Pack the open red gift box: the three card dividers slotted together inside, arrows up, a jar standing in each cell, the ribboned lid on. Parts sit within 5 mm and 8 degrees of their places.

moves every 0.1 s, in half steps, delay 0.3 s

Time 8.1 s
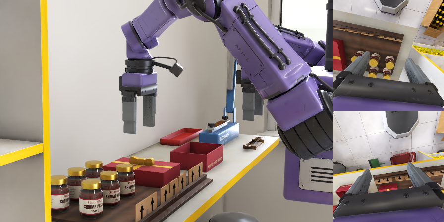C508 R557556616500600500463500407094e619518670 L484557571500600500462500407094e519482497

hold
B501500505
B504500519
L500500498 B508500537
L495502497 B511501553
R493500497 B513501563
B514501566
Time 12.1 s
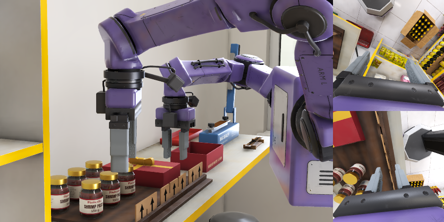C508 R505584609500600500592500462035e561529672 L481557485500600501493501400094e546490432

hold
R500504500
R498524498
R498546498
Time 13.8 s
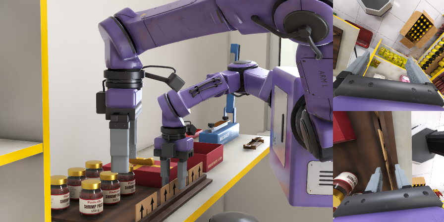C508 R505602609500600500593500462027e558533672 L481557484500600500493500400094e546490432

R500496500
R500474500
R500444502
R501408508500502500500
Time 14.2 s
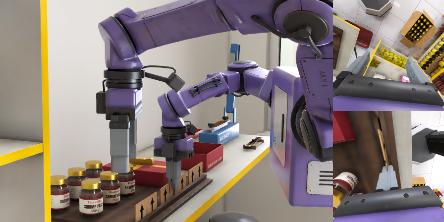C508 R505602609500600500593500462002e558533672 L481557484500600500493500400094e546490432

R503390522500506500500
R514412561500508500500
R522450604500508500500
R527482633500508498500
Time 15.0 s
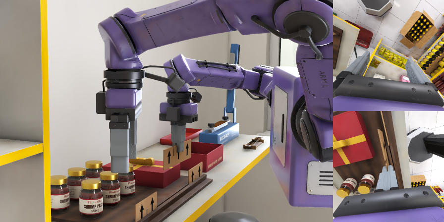C508 R509581632500600499590500456002e580540675 L482557484500600500493500400094e546490432

R531502645502508500500
R529502647502508500500
R529502647502508500500
R529502647502508500500
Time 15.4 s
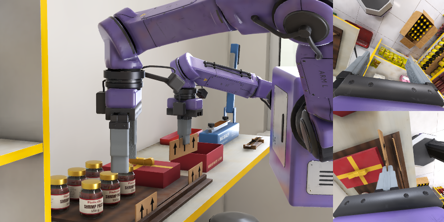C508 R515581661499600499587500451002e594549673 L481557484500600500493500400094e546490432

R531502645502508500500
R531500645502508500500e494514499
R531502645504508499500
R528502641504506499500
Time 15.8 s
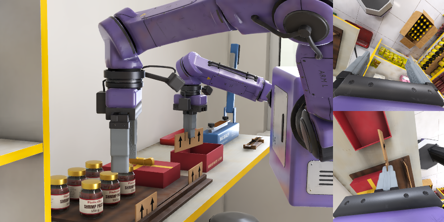C508 R520581685499600499585500447002e599552671 L481557484500600500493500400094e546490432

R526508629502506498500
R521518594502506500500
R513530555
R506526523
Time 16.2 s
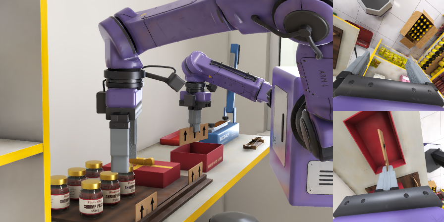C508 R525582713500600499582499443002e595552672 L481557484500600500493500400094e546490432

hold
hold
hold
R505508505
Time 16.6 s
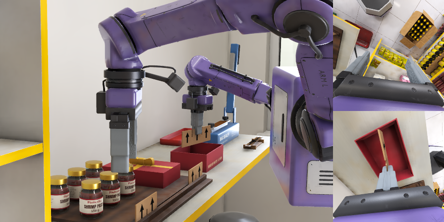C508 R526586718500600500582500442002e594553672 L481557484500600500493500400094e546490432

R509518509500500498500
R509526509500498498500
R505528503500494500500
R500532502500486500500
R500534500502476500500
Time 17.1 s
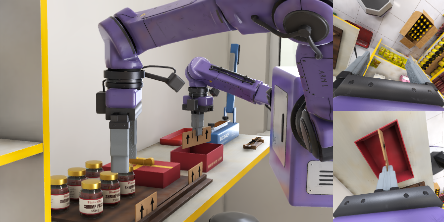C508 R527588718500600500582500442002e594553672 L481557484500600500493500400094e546490432

R500538500502472500500
R500542500500474502500
R500542500500480500500e501522494
R500538500500488500500
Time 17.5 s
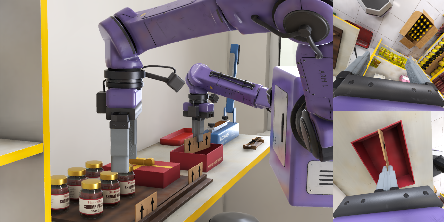C508 R527595719501600501589500453002e595556671 L481557484500600500493500400094e546490432

R500530498
R500522500
hold
hold
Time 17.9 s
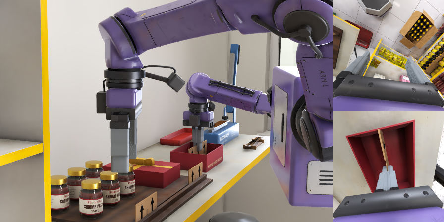C508 R527601719501600500592500462002e595559671 L481557484500600500493500400094e546490432

hold
R500500500500500500510
R500500500500500500506
hold
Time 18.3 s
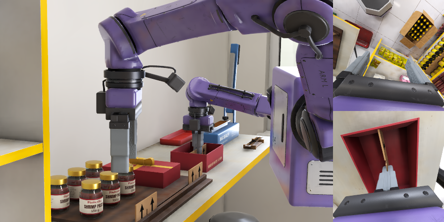C508 R527603719501600500592500462002e595559670 L481557484500600500493500400094e546490432

hold
hold
hold
hold
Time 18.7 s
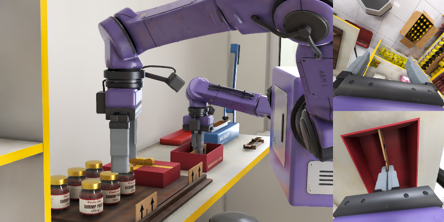C508 R527603719501600500592500462006e595559670 L481557484500600500493500400094e546490432

R500472498500500500529
R499440496
R499404482
R498394460
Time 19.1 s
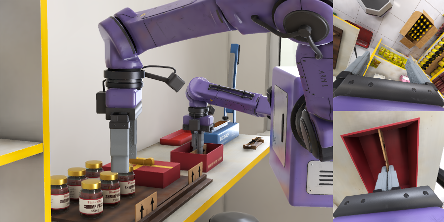C508 R527603719501600500592500462010e595559671 L481557484500600500493500400094e546490432

R495420418
R493460380
R493490353498500500500e542508485
R492498345e536508486
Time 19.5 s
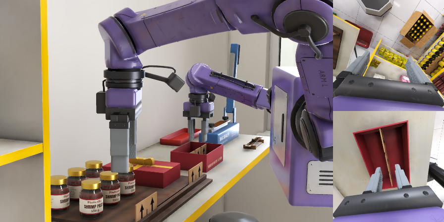C508 R527587714500600501592500462035e596555671 L481557484500600500493500400094e546490432

R492500343e527502490
R492500343
R492502347
R494504357
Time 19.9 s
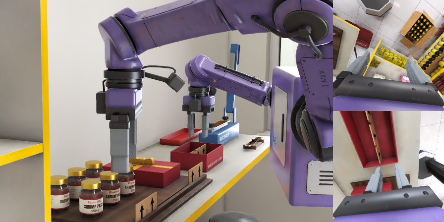C508 R526584688499600501592501462035e604556669 L481557484500600500493500400094e546490432

R495514391
R497522430
R499520466
hold
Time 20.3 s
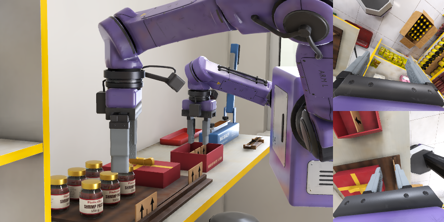C508 R524584661500600501592501462035e604553669 L481557484500600500493500400094e546490432

hold
hold
R500520500
R502540502
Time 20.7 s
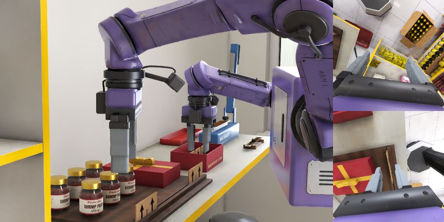C508 R524587655500600500592500462035e604553669 L481557484500600500493500400094e546490432

R502558502e510528488
R502562502
R500556500
R500544500
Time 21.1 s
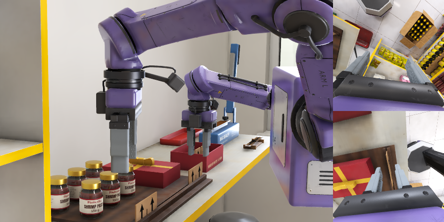C508 R524593655500600500592500462035e605556668 L481557484500600500493500400094e546490432

R500524500
R500510500
hold
hold
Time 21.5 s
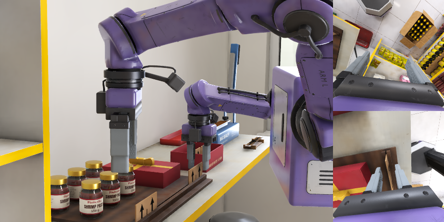C508 R524602656500600500592500462035e607559667 L481557484500600500493500400094e546490432

R500500500500500500465
hold
hold
hold
R500494500
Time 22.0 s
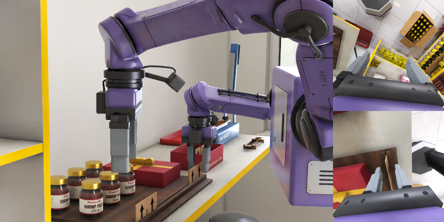C508 R524602656500600500592500462002e607559666 L481557484500600500493500400094e546490432

R500472500
R500444502500506500500
R501410508500524498500
R505392521500546498500
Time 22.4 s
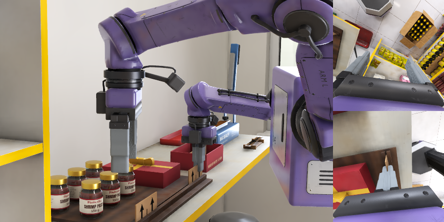C508 R524601656500600500592500462002e606559667 L481557484500600500493500400094e546490432

R512412561500560498500
R518450602500566500500
R525482636500566500500e517504491
R527496648500564500500
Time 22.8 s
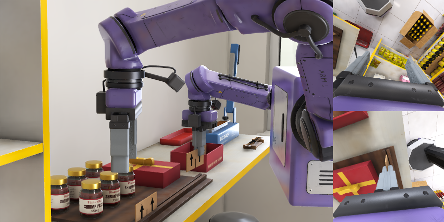C508 R525585658500600500584500446002e605552669 L481557484500600500493500400094e546490432

R528502650502562498500
R527504648502562498500
R527502648502562500500
R529500647502564500500
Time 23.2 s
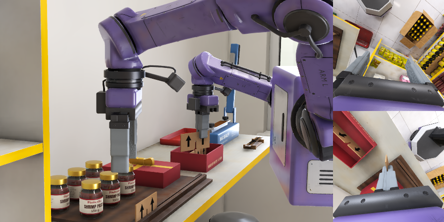C508 R529581682500600499555499416002e607551668 L481557484500600500493500400094e546490432

R529502643504562499500e464492516
R527508631504556499500
R519520594504540499500
R511530555504522499500
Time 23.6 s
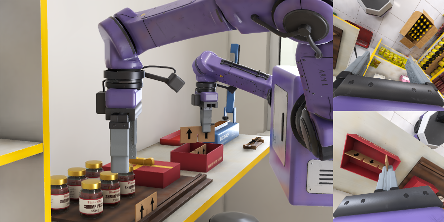C508 R534581712500600499513499401002e603549670 L481557484500600500493500400094e546490432

R506526523504510499500
hold
hold
hold
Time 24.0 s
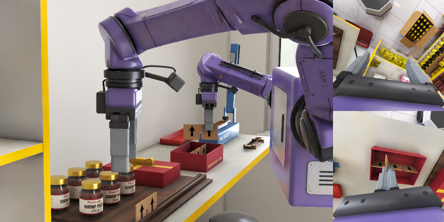C508 R537585725500600500495500400002e599549672 L481557484500600500493500400094e546490432

R500510500
R500520500498500500500
R500526500498504500500
R502524498498512500500
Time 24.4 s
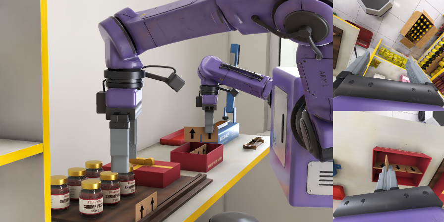C508 R537586726500600501494501400002e599549672 L481557484500600500493500400094e546490432

R499518496500524500500
R499512492500536500500
R498510490500542500500
R498514490500542500500
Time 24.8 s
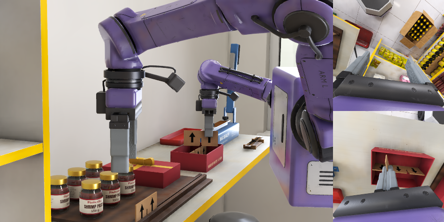C508 R537590725500600499489499401002e600550671 L481557484500600500493500400094e546490432

R499526492500528500500
R499540496
R500548500
R500548500
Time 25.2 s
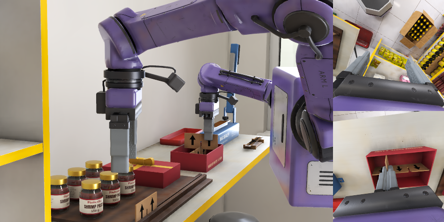C508 R537593724500600500465500406002e601549671 L481557484500600500493500400094e546490432

R500538500e500512498
R500526500e500512498
R500512500
hold
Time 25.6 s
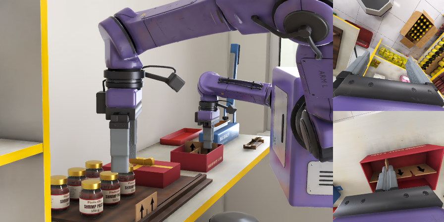C508 R537601724500600500462500407002e601551671 L481557484500600500493500400094e546490432

L500500500
hold
R500502500
R500502500500500498533
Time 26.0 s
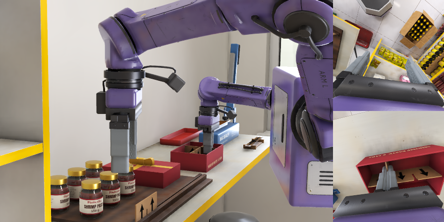C508 R537603724499600500462500407002e602552670 L481557484500600500493500400094e546490432

hold
hold
hold
R500494500
R500472500
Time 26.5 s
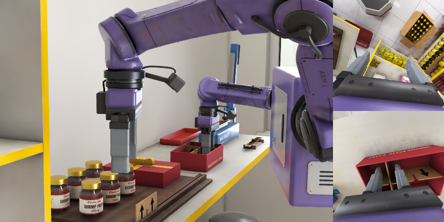C508 R537604724500600500462500407035e601552670 L481557484500600500493500400094e546490432

R500444498500496500500
R496410486500482500500
R491394469500468500500
R477416429500460500500
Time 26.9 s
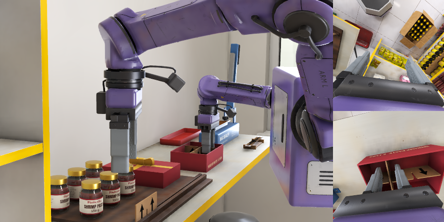C508 R537597724500600500464500407035e601551671 L481557484500600500493500400094e546490432

R467456392500458500500
R458488365500458500500
R457498357498460500500e513504494
R455500355498460498500e506506497
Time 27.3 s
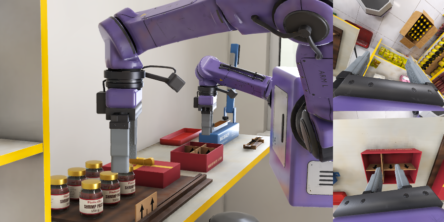C508 R533584713500600500484500401035e603549670 L481557484500600500493500400094e546490432

R455500355498460498500
R455500355498460500500
R457502355498460500500
R457500355498460500500
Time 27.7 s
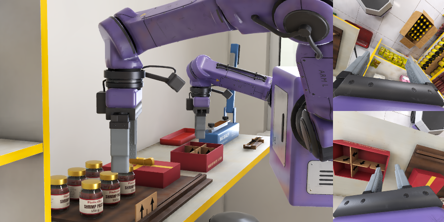C508 R524584683500600501513501401035e605550670 L481557484500600500493500400094e546490432

R457500355498460500500
R455500355498460500500
R455502355498460498500
R455500355498460498500
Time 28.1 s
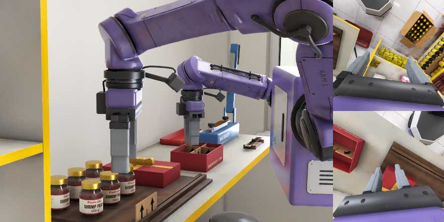C508 R517584660500600501534501406035e598546672 L481557484500600500493500400094e546490432

R457500355498460500500
R457500355498460500500
R457500355498460500500
R455502355498460500500
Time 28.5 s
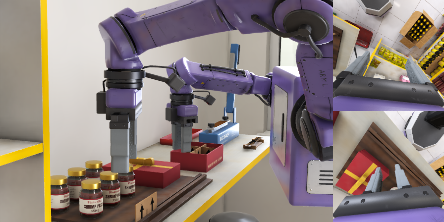C508 R509584634500600501557500418035e581540675 L481557484500600500493500400094e546490432

R455502357498460502500
R455500355498460502500e361460443
R455500357498460502500e365466426
R458500359498462500500e374476417
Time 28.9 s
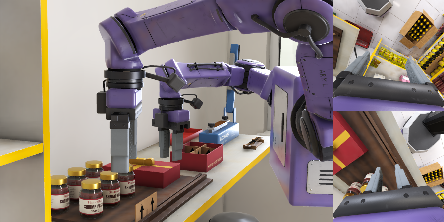C508 R501584608500600501576500435035e556530671 L481557484500600500493500400094e546490432

R461502370498464500500e391484414
R470512401498474500500
R482522438498482500500
R492520473
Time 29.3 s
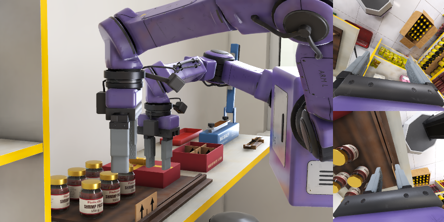C508 R492584580500600501590500457035e532524656 L481557484500600500493500400094e546490432

hold
R500502498498500502500
hold
hold
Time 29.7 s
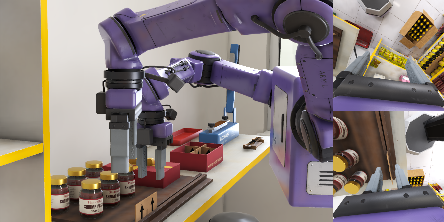C508 R491587574501600501593500462035e526525650 L481557484500600500493500400094e546490432

R500520498
R500542498
R500560500
R500562500e494536503
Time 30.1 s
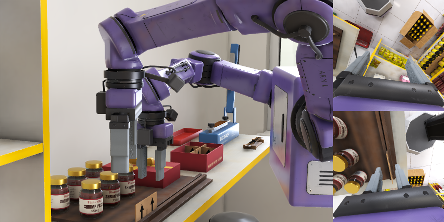C508 R491588574500600500593500462035e526525650 L481557484500600500493500400094e546490432

R500554500
R500544500
R500526500
hold
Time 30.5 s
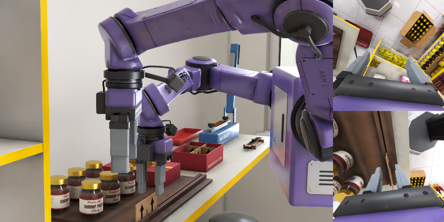C508 R491599574500600500593500462035e524531650 L481557484500600500493500400094e546490432

hold
hold
R500500500500500500465
hold
